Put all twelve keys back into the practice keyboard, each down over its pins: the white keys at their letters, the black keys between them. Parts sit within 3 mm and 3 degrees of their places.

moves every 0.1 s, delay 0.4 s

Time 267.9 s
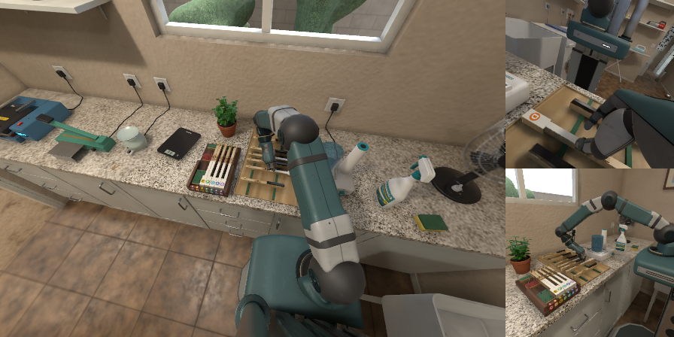C556 R525672368536593493480500402009t515530624i515563626m507544574e528576328 E510556

hold
R500501500t500505500i501494500
Rt500505500i500494500
Rt500504499i500495499
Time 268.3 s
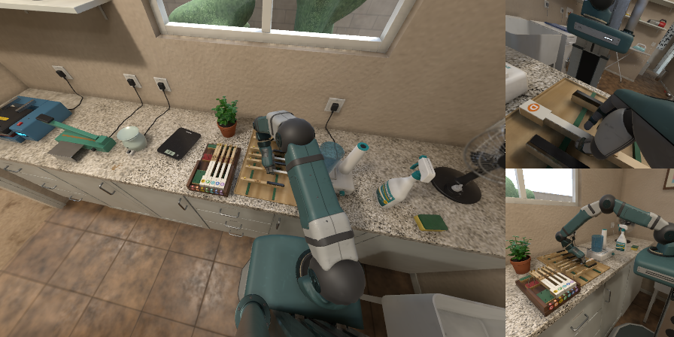C556 R525679368537593492480500402009t515530624i515563626m507544574e527581330 E510556

Rt501507498i501492497m500500498
R500498500t501511496i502489495m500500497
R500490500m500500497
R500477500t501512496i502488496m500500497
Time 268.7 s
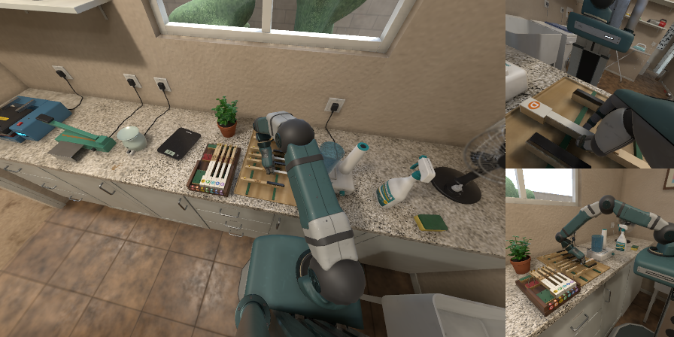C556 R525679368536593492480500402002t515534625i516558626m507544574e527581330 E510556

R500460500m500500497
R500449499m500500497
R500453500
R500467500m500500497
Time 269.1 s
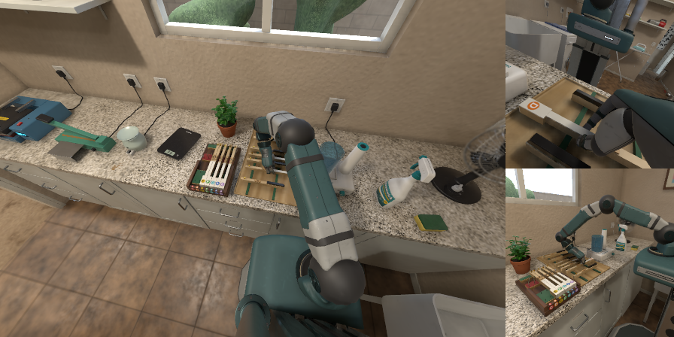C556 R525678368536593492480500402001t515535624i516557625m507544571e527580330 E510556

R500484500
R500495500
Rm500500497
hold
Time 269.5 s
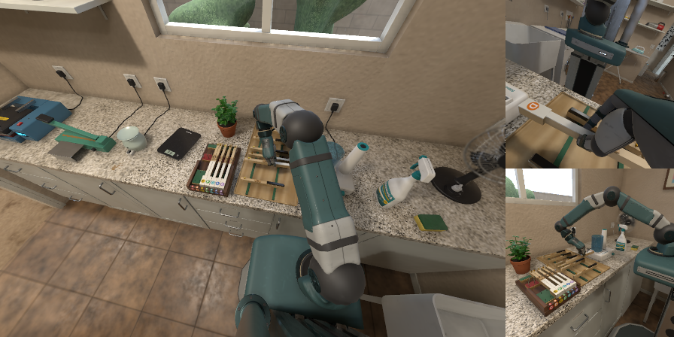C556 R525660368536593493480500402001t515535624i516557626m507544568e528570325 E510556

R499499500
R494498501504502498500
R487497502509503497500
R475494503516506495500
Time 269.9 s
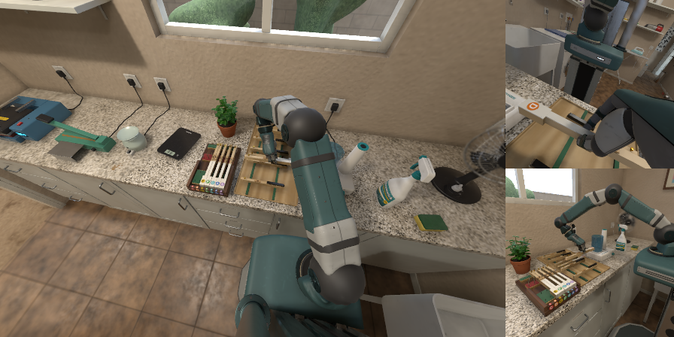C556 R525656368536593493480500402001t515535624i516557626m507544565e529568324 E510556

R464491503523510494500
R456490502527513496500
R453489501528515498500
R453489501528517502500
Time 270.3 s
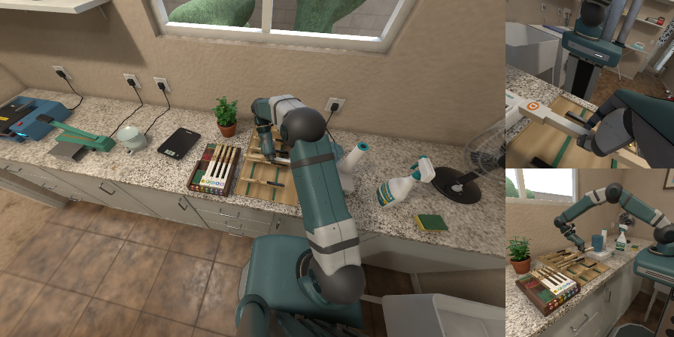C556 R523655368539592497478506403001t515535624i516557626m507544564e527566322 E510556

R453489500527518505500
R453488498525518509500
R451488495524519512500
R450488493522520515500
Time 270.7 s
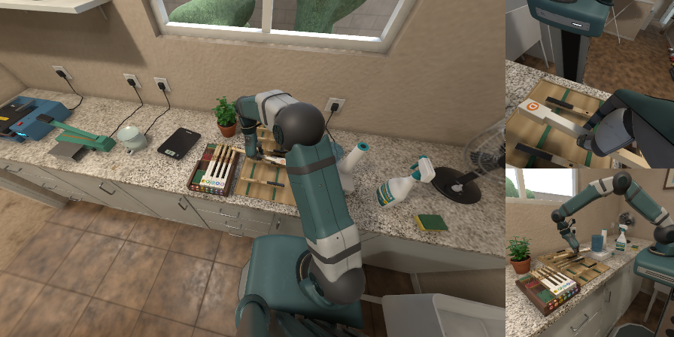C556 R506652370546586521463540416001t515535624i516557626m507544564e521556312 E510556

R450488491520520518500
R449488488518519521500
R448488485516518523500
R447488482513517526500
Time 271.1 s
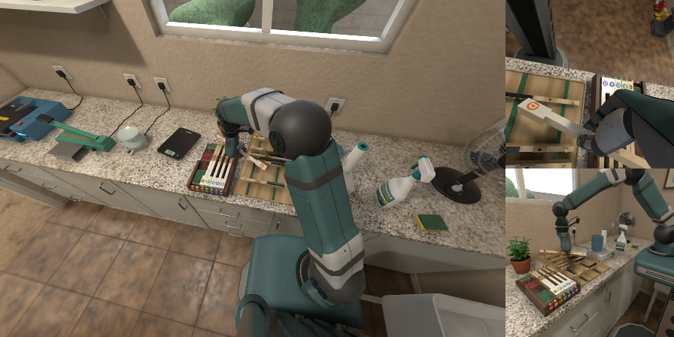C556 R485647370546580539439560448001t515535624i516557626m507544564e518547300 E510556

R448488480511516528500
R451489479508515529500
R456490479505512528500
R467492482503508522500
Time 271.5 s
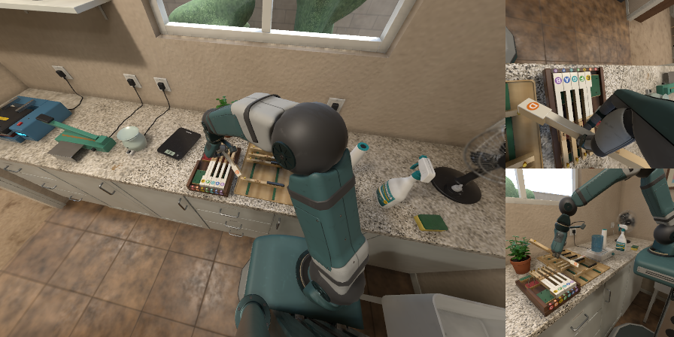C556 R464642366535580549414548483001t515535624i516557626m507544564e518541289 E510556

R478495487501505515500
R489498493500502508500
hold
R499500499
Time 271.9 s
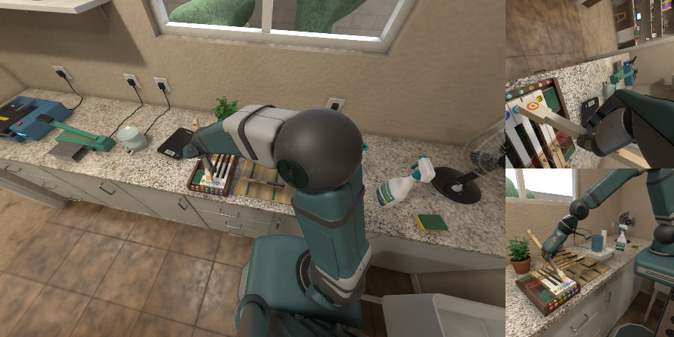C556 R444637359514584553401512507001t515535624i516557626m507544564e518538282 E510556

hold
R500500500
R500504501501500501500
R500509502502500501500
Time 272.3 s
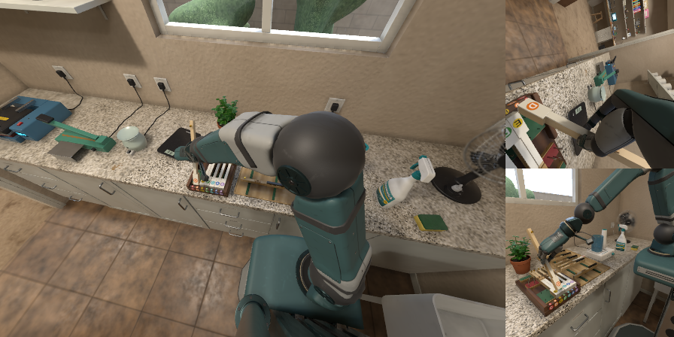C556 R438636355505584553401498512001t515535624i516557626m507544564e517538280 E510556

R501516505502499501500
R502521509503499500500
R502523515504500500500
R502522519505500500500
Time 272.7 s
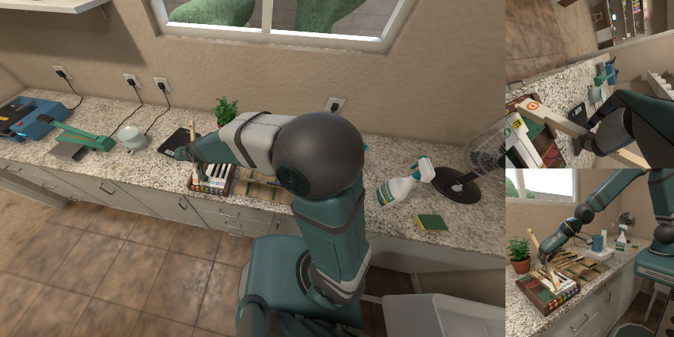C556 R438637355504584554401498512001t515535624i516557626m507544564e517538280 E510556

R502521521505500500500
R503521522505500500500
R502523521505500500500
R502525518505500500500
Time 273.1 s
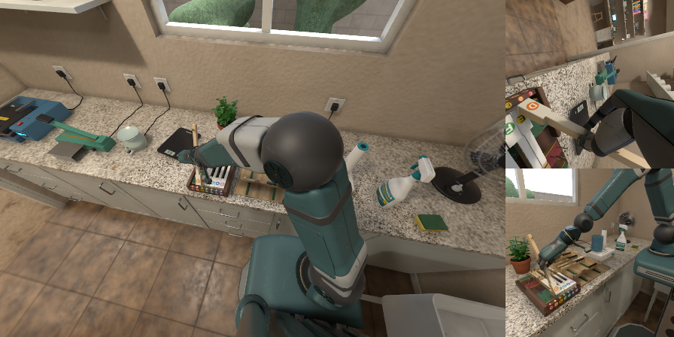C556 R438644359504582557401497511001t515535624i516557626m507544564e514541285 E510556

R502525515504500499500
R502523513503500499500
R502518509502500500500
R501512505
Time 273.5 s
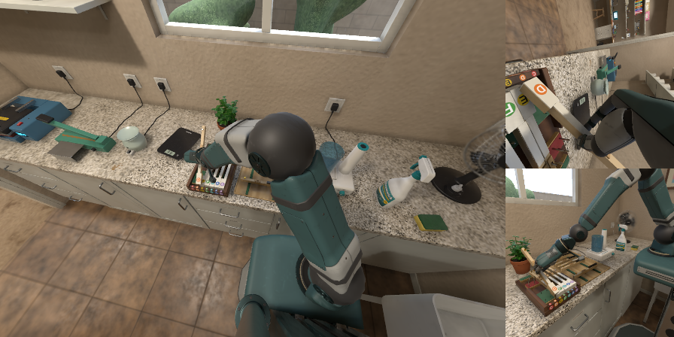C556 R439653368504578563401496511001t515535624i516557626m507544564e509547292 E510556

R500504502499501500500
R499499500497502501500
R498496499494504501500
R497496499491506502500
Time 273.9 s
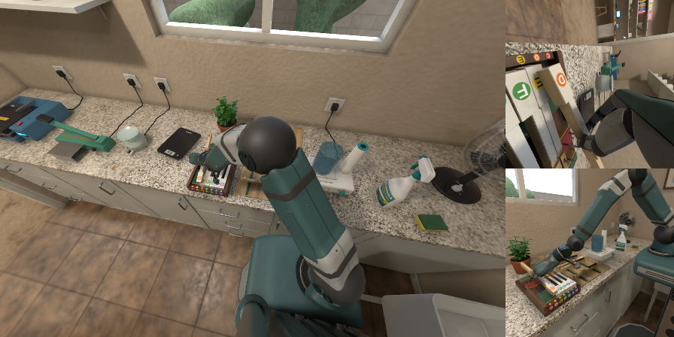C556 R440663373505575566401496511001t515535624i516557626m507544564e505554298 E510556

R497497500491506501500
R498499500493504501500
R499499500496502500500
hold
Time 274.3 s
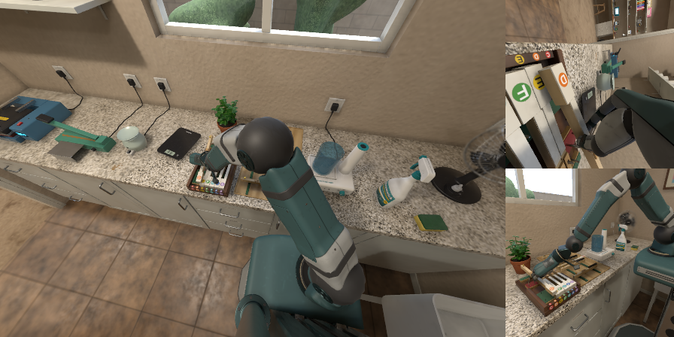C556 R439664374506578562401496514001t515535624i516557626m507544564e505554298 E510556

hold
hold
R500499499501500501500
R500499498501500502500
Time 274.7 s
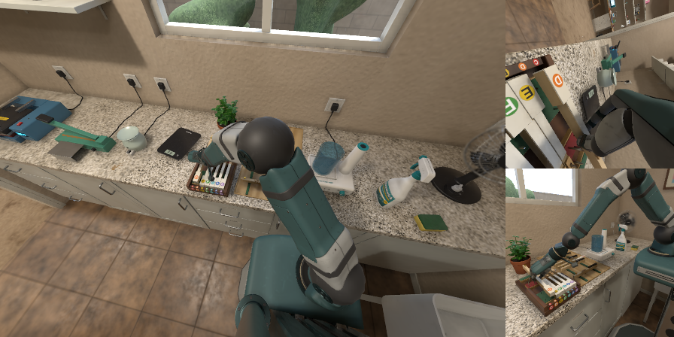C556 R438663373508584554402497520001t515535624i516557626m507544564e505554298 E510556

R500503498
R501507499
R501506500501499500500
R501503500502499500500
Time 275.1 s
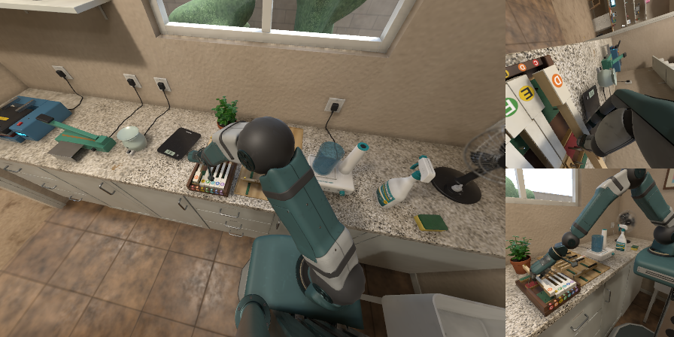C556 R438663373508584554402496520001t515535624i516557626m507544564e505554298 E510556

R501503499502499500500
R500505499t502511497m500501499
R500506500
R500506500
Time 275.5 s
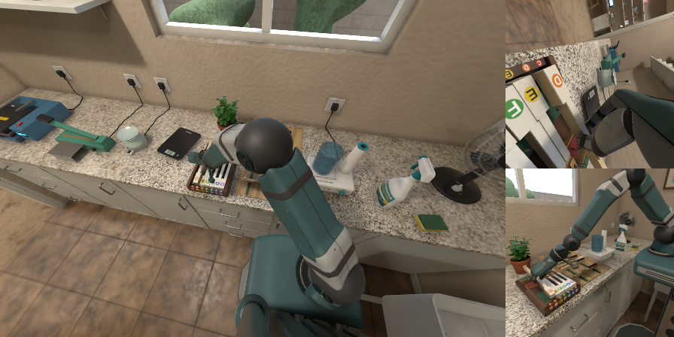C556 R438665373507583555402495520001t515535624i516557626m507544564e504555299 E510556

hold
hold
hold
R500502500
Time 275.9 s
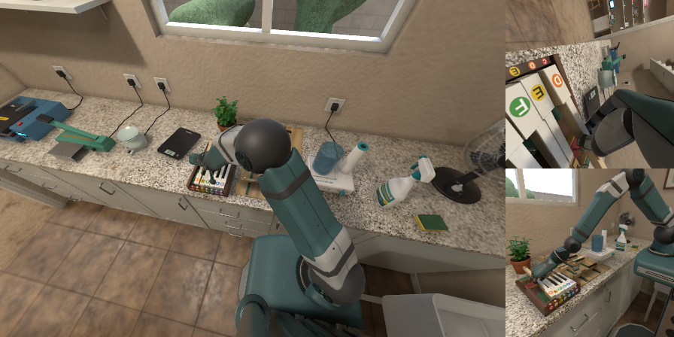C556 R438667373507582556402495519001t515535624i516557626m507545563e504556299 E510556

R500503500
R500505499
R500507499
R500506499
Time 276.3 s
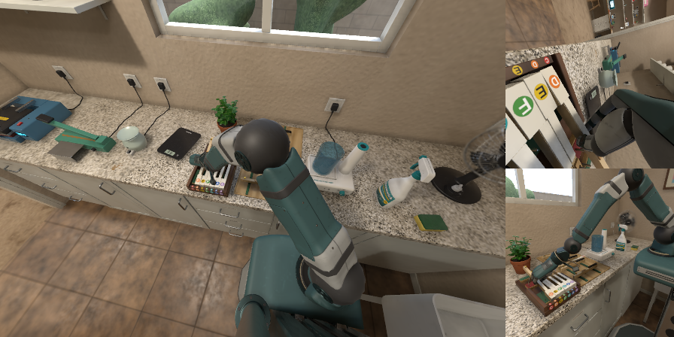C556 R438668373506582556402495519002t515534624i516557626m507545563e503556300 E510556

R500504499t502509498i501491497
R500502499t501503499i501497499
Rt500499500i500501500
Rt500497500i500503500
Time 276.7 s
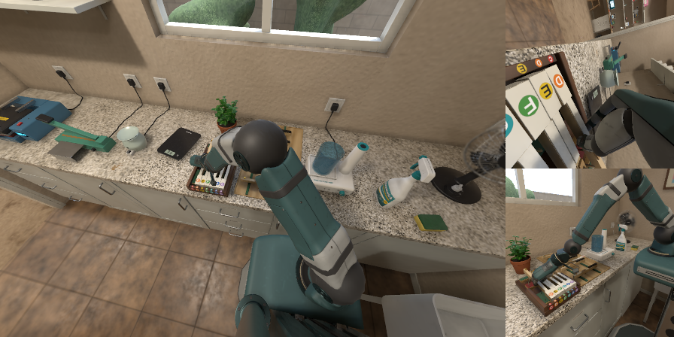C556 R438670373506582556402495519002t514535624i516557626m507545563e502557300 E510556

Rt500496500i499504500
hold
hold
Rt501496500
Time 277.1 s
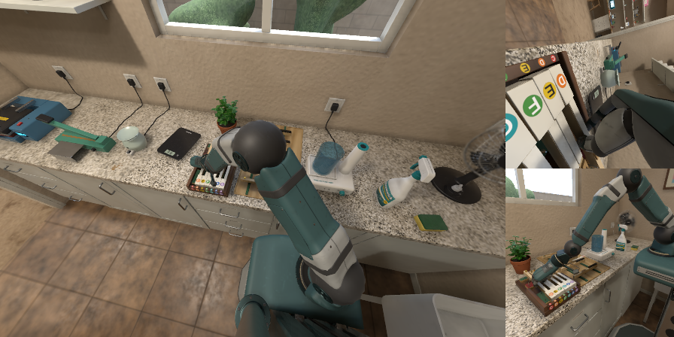C556 R438671373506582556402495519004t514533625i516559626m507545563e502558301 E510556

R501499500
R501494500
R501488500t500494501i500502500m500500502
R501475500t500494501m500499505
R500467500t500500501m499498508
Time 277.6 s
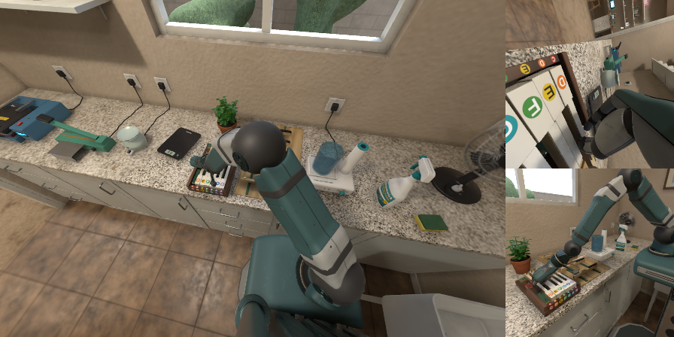C556 R438671373506582556402495519007t514532624i515562626m507545563e502558301 E510556

R500467500t500503500m499499504
R500475499m500498504
R500487500m500499504
R500496500
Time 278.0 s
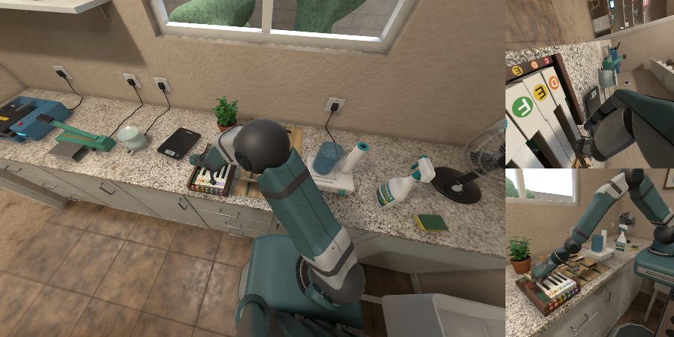C556 R438666373506582556402495519012t515527625i515563626m507545565e504555299 E510556

hold
Rm500501501
R502500501500499499500m500501501
R507500503500498495500m500501501
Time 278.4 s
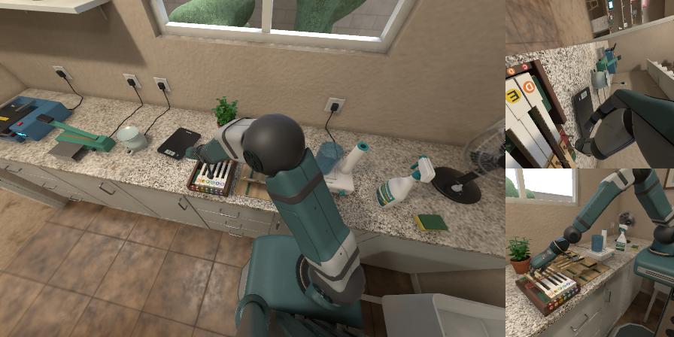C556 R438655373506582556402495519009t515529625i515564626m506542571e507550295 E510556

R515500507499497490500
R527500513497494482500
R539501517495490475500
R547501518492487472500
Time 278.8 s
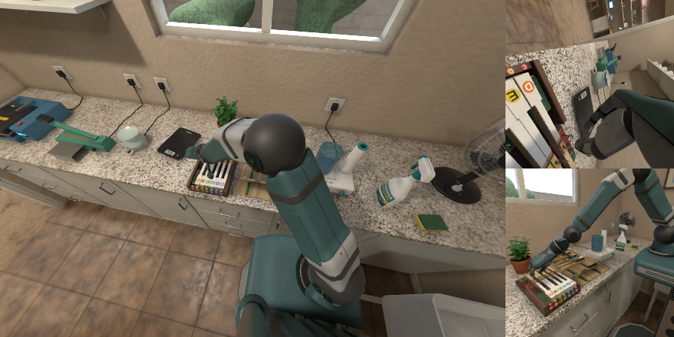C556 R438655373507582556402495519009t515530625i515564626m506543573e508550295 E510556

R551501518490485472500
R553501517487483473500
R554501515485481475500
R555501513482480477500
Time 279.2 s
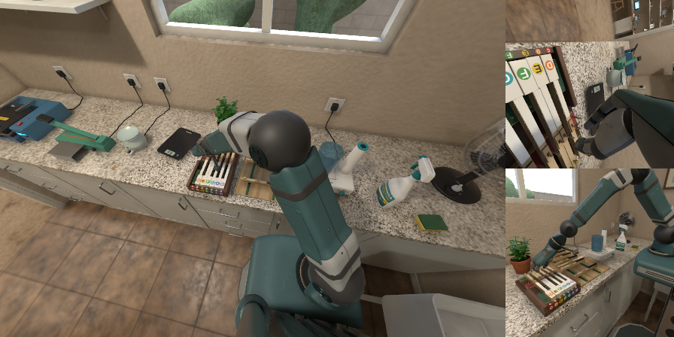C556 R449655377521581555402519510009t515530625i515564626m506543574e510549297 E510556

R555501511480480480500
R555501509479480484500
R554501507477480487500
R554501504475481490500
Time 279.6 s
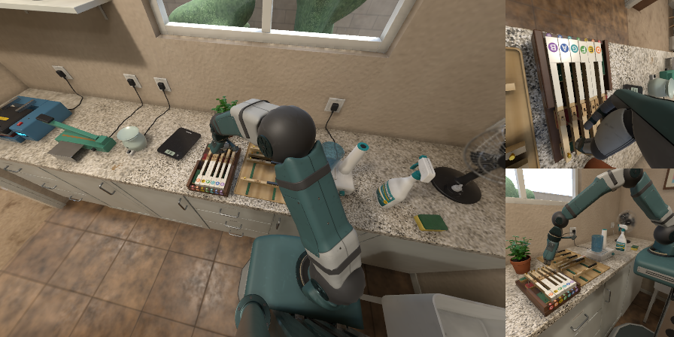C556 R470656383539578549417553481009t515530625i515564626m506543574e514552303 E510556

R553501502473481494500
R552501500472482497500
R550501498472483501500
R547503498472484504500
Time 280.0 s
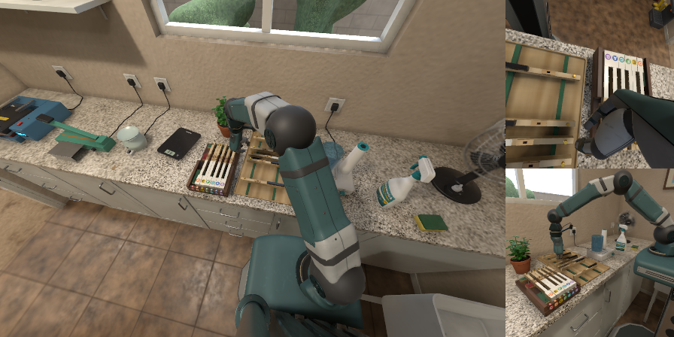C556 R493656387545580539443559443009t515530625i515564626m506543574e518559313 E510556

R542507498474487506500
R531517502479491506500
R520525507485494505500
R508527509492497503500
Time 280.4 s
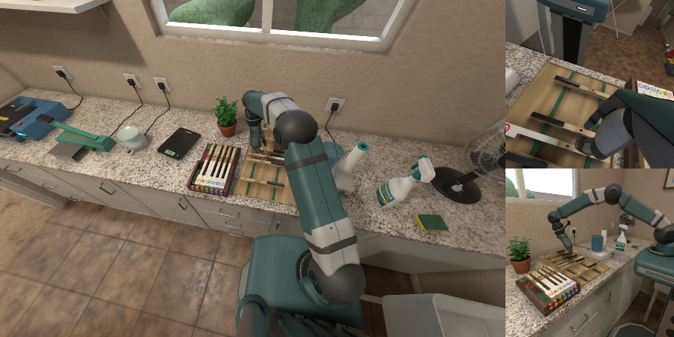C556 R515656386542589517465534413009t515530625i515564626m506543574e525570324 E510556

R501522508
R498512504
hold
hold
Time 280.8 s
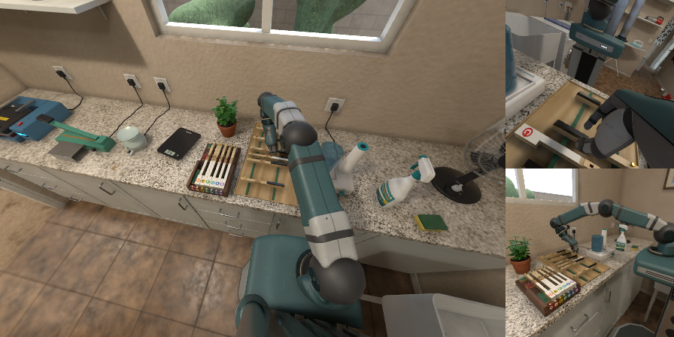C556 R529662387532594495477503403009t515530625i515564626m506543574e531588334 E510556

hold
R500504500
R500510500
R499516500
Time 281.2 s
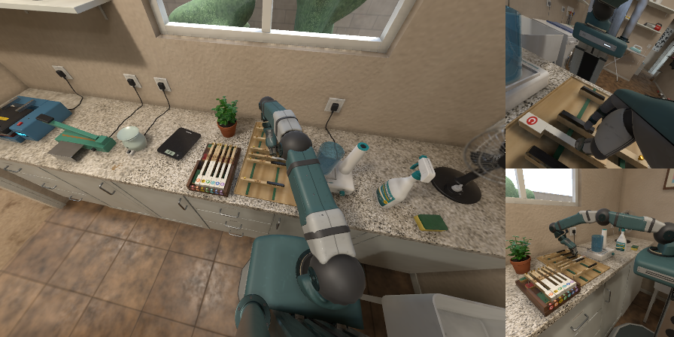C556 R529668389532595493478500402009t515530625i515564626m506543574e531598336 E510556

R499519501
R500519500
R500517500
R500512500
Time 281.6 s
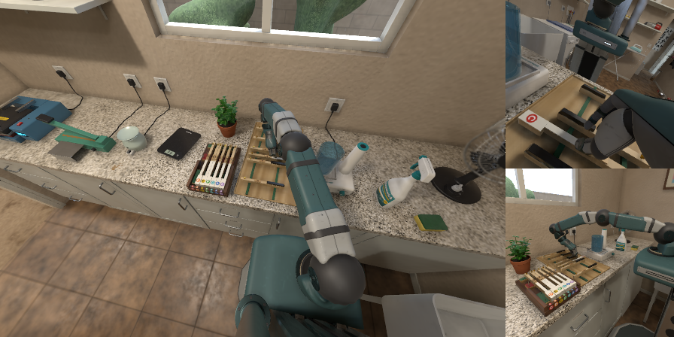C556 R529671389532595493478500402009t515530625i515564626m506543574e531599336 E510556

R500507500t500506500i500493500
R500503500
Rt500506500i501492500
Ri501493500
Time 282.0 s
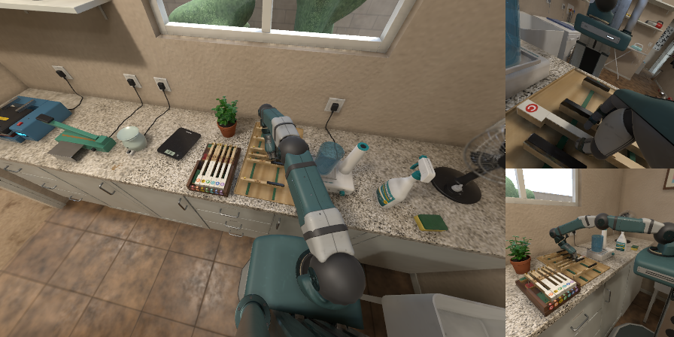C556 R529678389532594493478500402009t515530625i515564626m506543574e531604337 E510556

Rt500504499i501493498
Rt501508497i502490496m500500497
R500499500t501512496i502488495
R500489499i502489496m500500497
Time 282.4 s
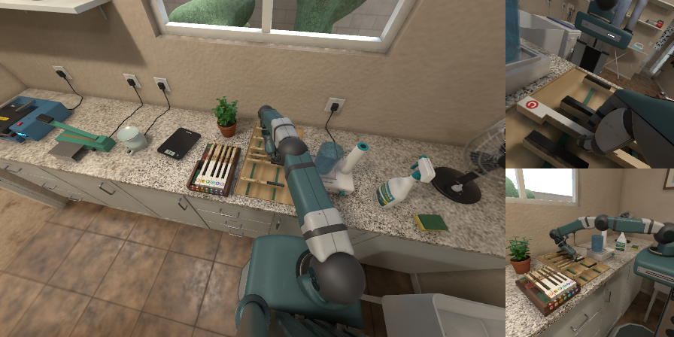C556 R529679389532595493478500402002t515534625i516559627m506543574e531605337 E510556

R500476498m500500497
R501459494m500500497
R502449489m500500497
R502453488
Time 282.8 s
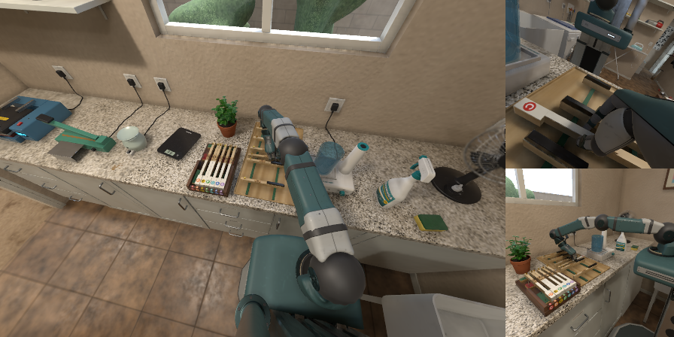C556 R529679389532595493478500402001t515534625i516557626m506544571e531605337 E510556

R501467490t502511496m500500497
R501484495
hold
Rm500500497
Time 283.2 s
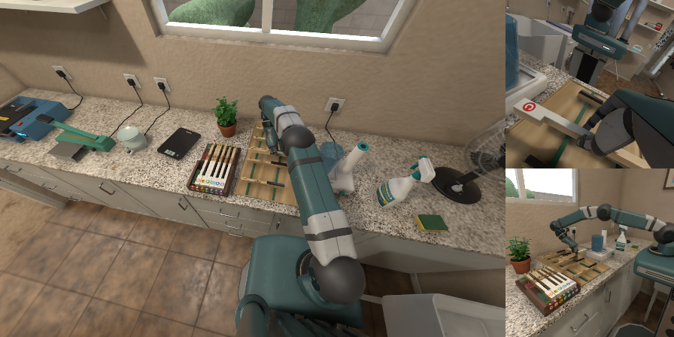C556 R529662386532595494478501402001t515534625i516557626m506544568e531591334 E510556

R500500500
R499499500
R492498500504501498500m500501499
R483497500509503496500
